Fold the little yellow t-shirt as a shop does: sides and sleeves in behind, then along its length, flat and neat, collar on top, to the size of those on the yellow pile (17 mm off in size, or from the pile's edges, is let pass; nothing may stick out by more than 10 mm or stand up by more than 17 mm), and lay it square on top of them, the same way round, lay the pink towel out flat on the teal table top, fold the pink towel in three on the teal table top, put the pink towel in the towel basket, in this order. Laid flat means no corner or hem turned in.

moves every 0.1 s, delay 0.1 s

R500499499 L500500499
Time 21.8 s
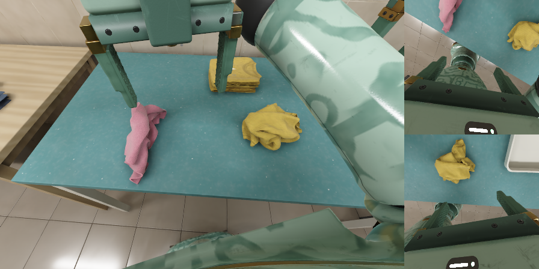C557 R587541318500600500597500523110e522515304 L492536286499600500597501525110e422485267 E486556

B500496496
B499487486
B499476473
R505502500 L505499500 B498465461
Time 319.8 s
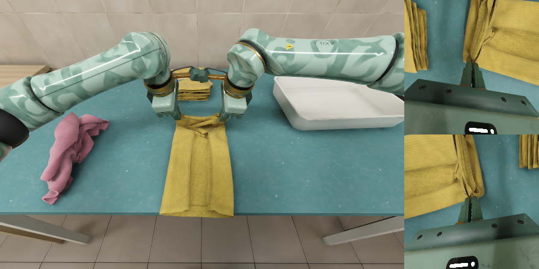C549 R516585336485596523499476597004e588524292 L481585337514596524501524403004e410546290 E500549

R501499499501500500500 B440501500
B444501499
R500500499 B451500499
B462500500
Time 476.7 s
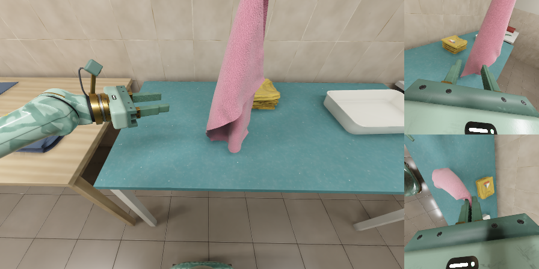C549 R527502343499590543499457590004e577479274 L475565330583526550551500414046e373559258 E500549

hold
hold
hold
hold
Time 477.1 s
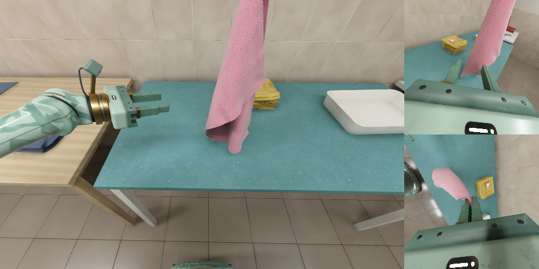C549 R527502343499590543499457590004e577479274 L475565330583526550551500414046e373559258 E500549

hold
R500499500500502501500
R501499500500505501500e498502503
R501499500499507502500
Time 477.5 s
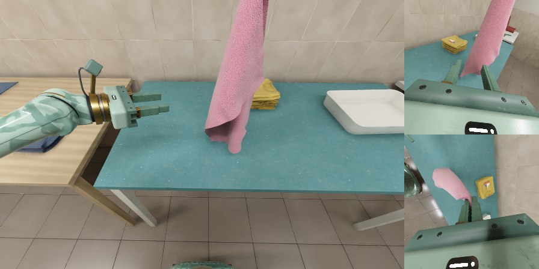C549 R527502344499590543501457590004e577479274 L475565330583526550551500414046e373559258 E500549

R500499501499509503500
R500498501500510504500
R500498501500511505500e498502503
R500498501500512505500e497504506
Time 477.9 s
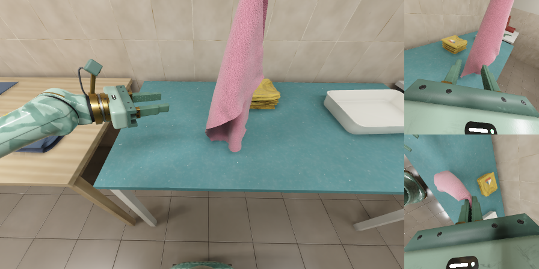C549 R528502344501591542516458589004e576479274 L475565330583526550551500414046e374559258 E500549

R501498502499514505500
R500498502499514505500
R500498501500514505500e495500502
R500499501500514506500
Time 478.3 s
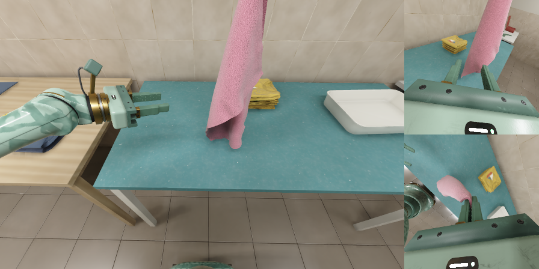C549 R528501345502591541536461585004e574479276 L475564330583526550551500414046e373559258 E500549

R501499502500514506500
R500498502500514505500e495500501
R499498501500514505500
R500499501500513505500e497503504
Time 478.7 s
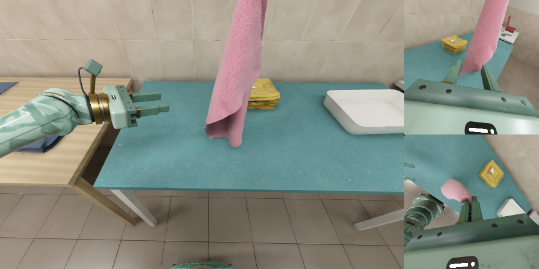C549 R527501346504591541556465575004e572480276 L475565330583526550551500414046e373559258 E500549

R501499501501513505500
R501500501501514504500
R500499501501514504500e495500501
R499499501501514505500
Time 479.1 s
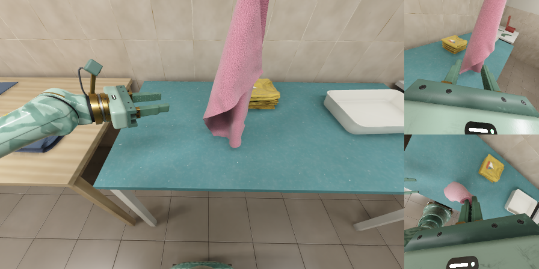C549 R528501347506591541573468561004e570480277 L475565330583526550551500414046e373559258 E500549

R500499501501514505500
R501499501500515505500e495500501
R500499500500515505500
R499500501501514505500e496503503
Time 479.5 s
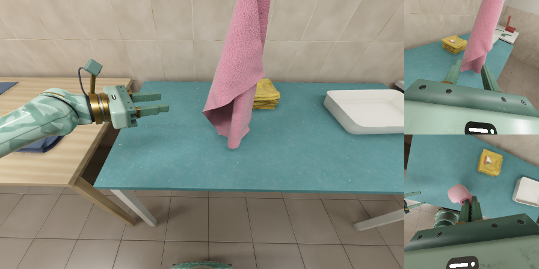C549 R528501348508591540586474543004e568480277 L475565330583526550551500414046e373559258 E500549

R500499501501514505500
R501499502501515505500
R500498501501515505500e495500501
R499499500501514505500
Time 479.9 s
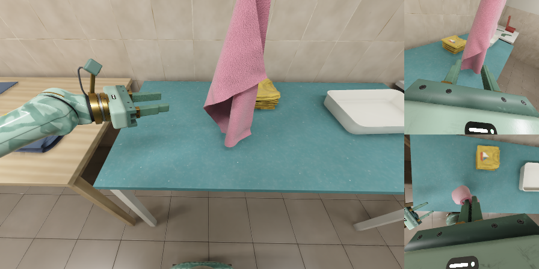C549 R528500348510591539595480523004e566480277 L475564330583526550551500414046e373559258 E500549

R500500501502514505500
R501500502502515505500e497501501
R501499502502515505500
R500499502502515505500e496503504
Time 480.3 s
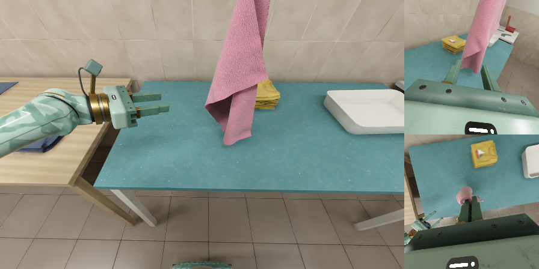C549 R528501349512591539599487501004e564481278 L475565330583526550551500414046e373559258 E500549

R500499501502516505500
R500500501502516506500
R500500501502515506500e497503503
R500500501501514505500
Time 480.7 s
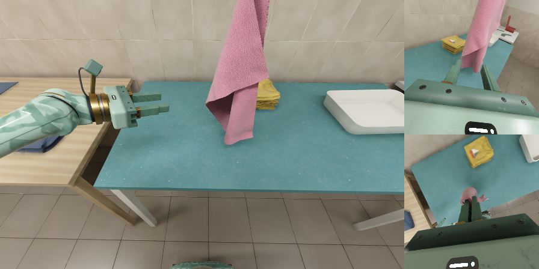C549 R527501350513591539597496477004e563481279 L475565330583526550551500414046e373559258 E500549

R500501502501514505500
R500500501502514505500
R500499499502514505500e499502503
R500499499502513504500
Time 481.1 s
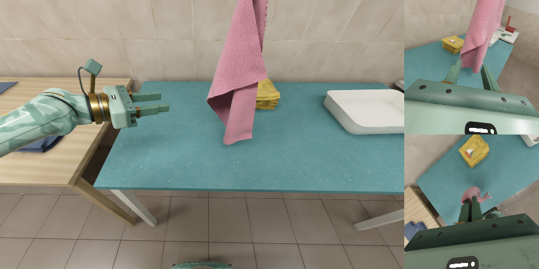C549 R528501351515591538590503457004e561482279 L475564330583526550551500414046e373559258 E500549

R501500500502512504500
R500501500502512504500
R500500499502513505500
R500500499502512505500e500503502
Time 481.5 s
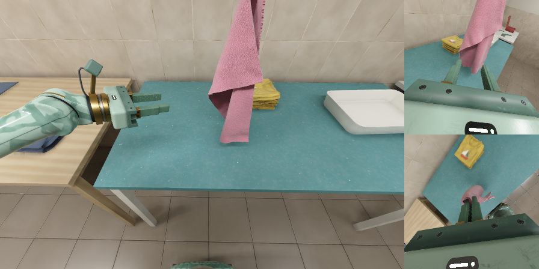C549 R528502351516591538580510441004e560482280 L475565330583526550551500414046e373559258 E500549

R500501499502512505500
R501502500501512504500
R500501499501511504500
R500501498502510504500
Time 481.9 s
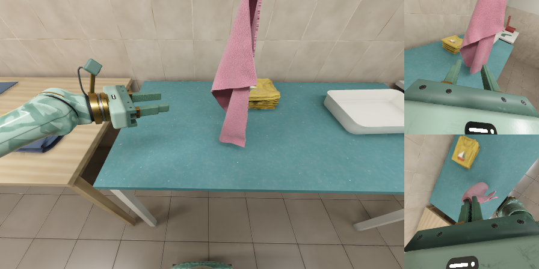C549 R528502351517592537567517428004e560483280 L475564330583526550551500414046e373559258 E500549

R500501499502509503500
hold
hold
hold
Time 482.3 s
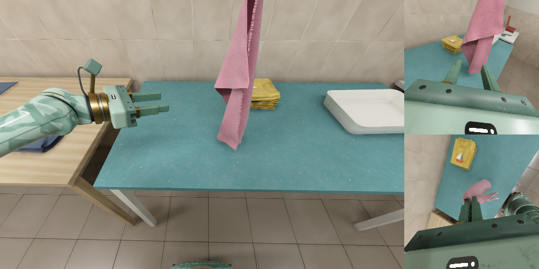C549 R527502351517591537559521422004e560482280 L475564330583526550551500414046e373559258 E500549

hold
hold
hold
R500501499500502501500
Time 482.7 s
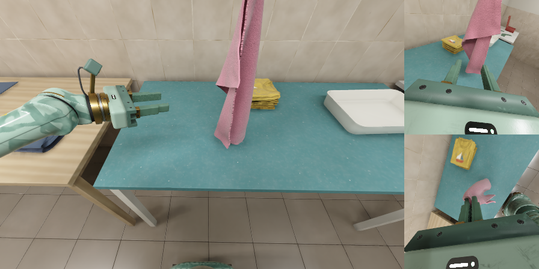C549 R527502351517591537559520422004e560482280 L475564330583526550551500414046e373559258 E500549

R501502499501504502500
R501502499501504501500
R500502499
R499504499500501501500
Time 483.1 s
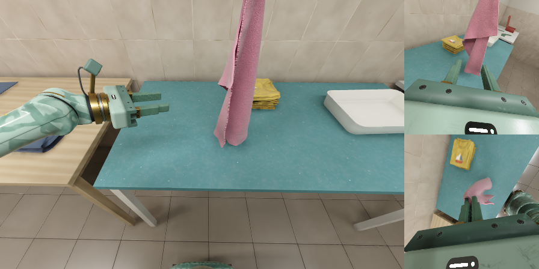C549 R528503351517591537555522420004e561482280 L475564330583526550551500414046e373559258 E500549

R500505500500502501500
R501505500
R500504499
R500503499
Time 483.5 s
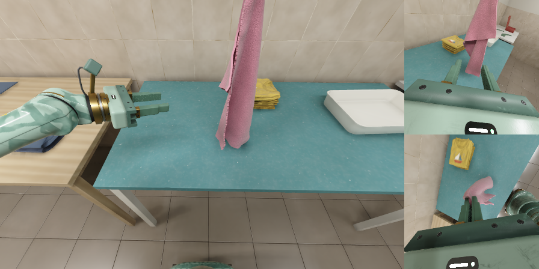C549 R528506351517591537554522419004e562482280 L475564330583526550551500414046e373559258 E500549

R500502499500501501500
hold
hold
hold
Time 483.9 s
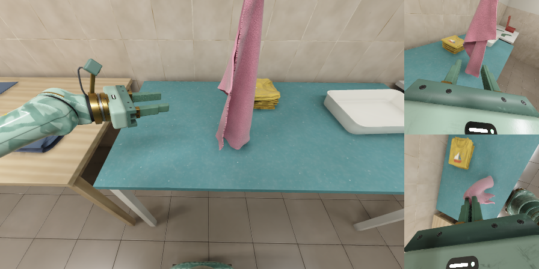C549 R527507351517592536553523418004e562483280 L475564330583526550551500414046e373559258 E500549

hold
hold
R501499499
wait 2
R500499499
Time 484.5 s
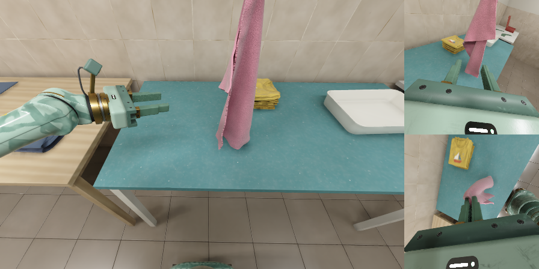C549 R528507351517592536553523418004e563482280 L475564330583526550551500414046e373559258 E500549

hold
hold
hold
hold
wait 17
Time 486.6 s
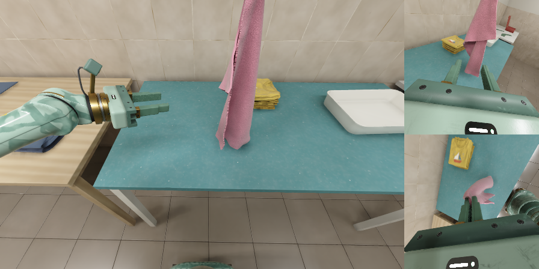C549 R528507351517592536553523418004e563482280 L475564330583526550551500414046e373559258 E500549

hold
hold
hold
hold
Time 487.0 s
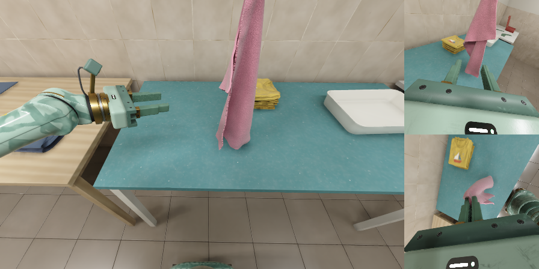C549 R528507351517592536553523418004e563482280 L475564330583526550551500414046e373559258 E500549

hold
hold
L505499498500498501497e501497503
L510497496499495502500e504499507
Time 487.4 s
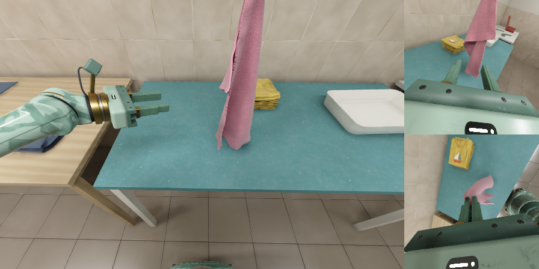C549 R528507351517592536553523418004e563482280 L475564330583526550552500414045e373559258 E500549

L515495495499493503500
L517495496499491503500
L519495496498489503500
L521494496498487503496
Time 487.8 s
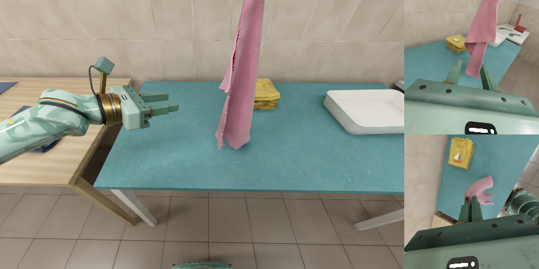C549 R528507351517592536553523418004e563483280 L482563329575531558561501421043e377561262 E500549

L522493496498486503500
R500499499501500500500 L523493496498486503500
L523493497498487504500
L522493497498488504497
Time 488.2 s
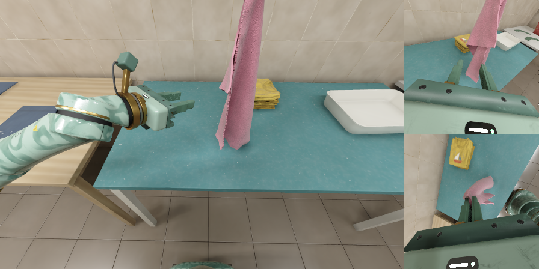C549 R528507351517591537553523418004e563482280 L491560327561536571575502434039e390568274 E500549

L520495498498488504500
L518495499498489504500
L518495500498489503500
L519495500499489503497
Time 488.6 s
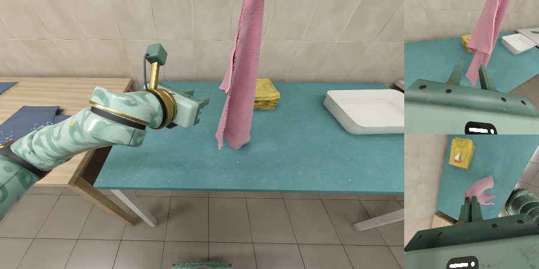C549 R528507351517591537553523418004e563482280 L500557327546540579585505448036e408569287 E500549

L520495500499488504500
L520495500498488504500
L519494501498489503500
L517495501499490503500
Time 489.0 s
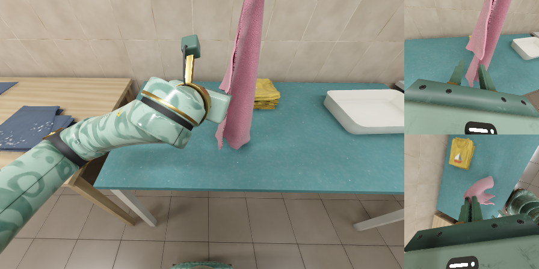C549 R528507351517591537553523418004e563482280 L509555327530544585593508463033e428568294 E500549

L515496500499491503500
L513496500499492503497
L511497500499494502500
L507498500500496501500
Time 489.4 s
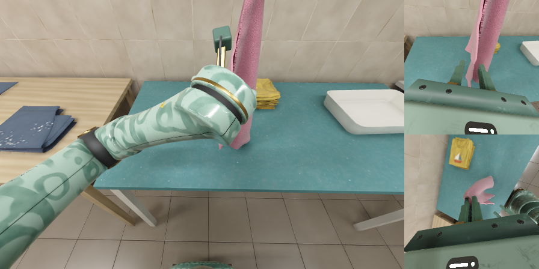C549 R528507351517591537553523418004e563482280 L515554328517547587596512475030e445568295 E500549

L503498500
hold
L500499499500500500500
hold
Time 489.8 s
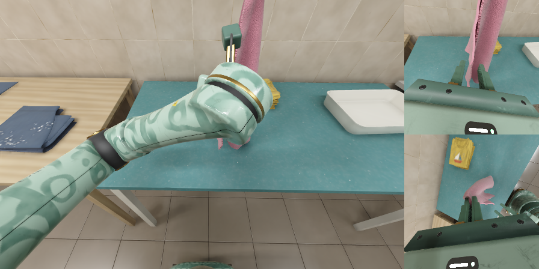C549 R528507351517591537553523418004e563482280 L516553328515547587597512477030e450568294 E500549

hold
hold
hold
L500501503
L501503506
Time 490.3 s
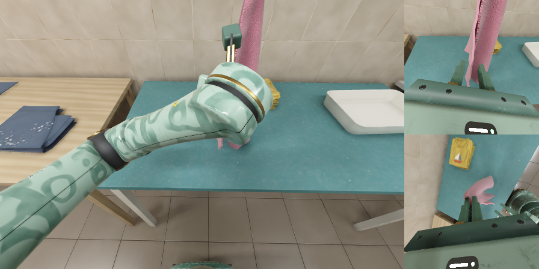C549 R528507351517591537553523418004e563482280 L516553328515547587597512477030e450568294 E500549

L501504508e492492504
L501505508e492492504
L501505509e493493504
L501506511e494494503
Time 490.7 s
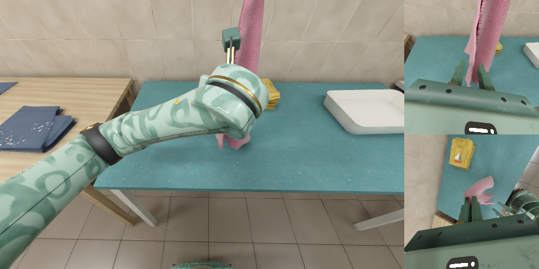C549 R528507351517591537553523418004e563482280 L517555332514547587597512477030e447565295 E500549

L502505511500500500500e494494502
L502505510500500500497
L501505509
L501504508
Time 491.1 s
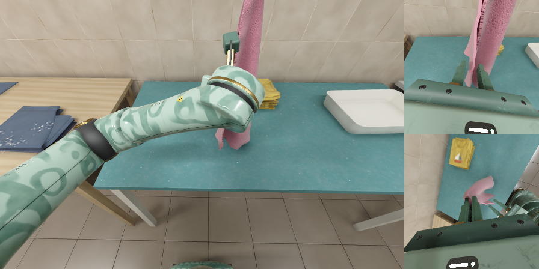C549 R528507351517591537553523418004e563482280 L518558337514547587597512478027e445563297 E500549

L501502505
L501502503
hold
hold
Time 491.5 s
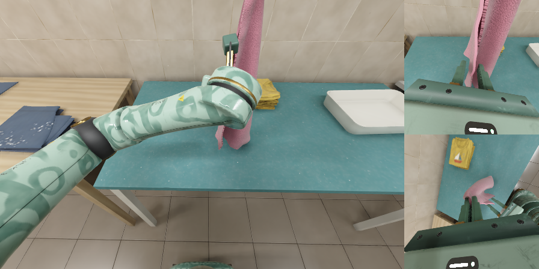C549 R528507351517591537553523418004e563482280 L518560339514547587597512478027e444562297 E500549

hold
L500499499500500500496
hold
hold
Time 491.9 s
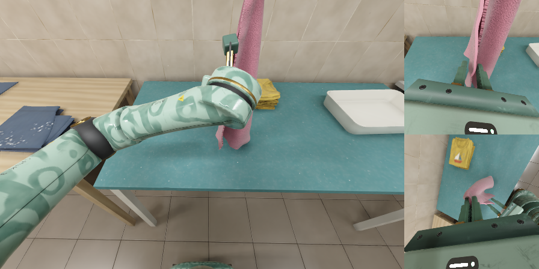C549 R528507351517591537553523418004e563482280 L518560339514547587597512478023e444562297 E500549

hold
L500499499500500500493
hold
hold
